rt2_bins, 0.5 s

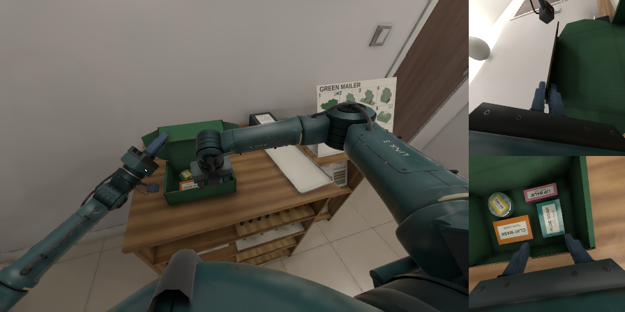R 467 -43 59, 26 0 -97, 1 -100 0, 70. L 565 80 199, 60 -72 36, 49 -2 -87, 9. Base. Head -15 42. Camera 110 -22 499, 72 -19 -67, -26 -97 0

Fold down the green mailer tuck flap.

0 141 111 191 141 136 91 105 122 128 138 130 203 128 171 128 128 128 128 128
